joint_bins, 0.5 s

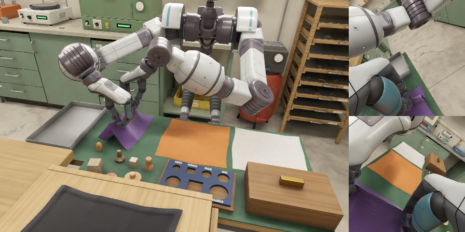R joints 101 47 -45 85 99 -91 -51, 793 -271 87, -1 -1 -100, 9 100 -1, 0, tips 22 54 151, 26 71 154, 6 62 150. L joints 104 5 -58 95 76 -84 -15, 638 -261 87, 1 1 -100, 8 100 2, 0, tips 22 -54 152, 25 -72 154, 5 -64 152. Torso joints 272. Camera 1501 22 576, -84 -11 -53, -15 99 3

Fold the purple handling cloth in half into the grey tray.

138 127 127 126 132 122 133 0 128 128 128 128 128 128 128 128 128 136 125 133 126 133 122 132 0 128 128 128 128 128 128 128 128 128 128
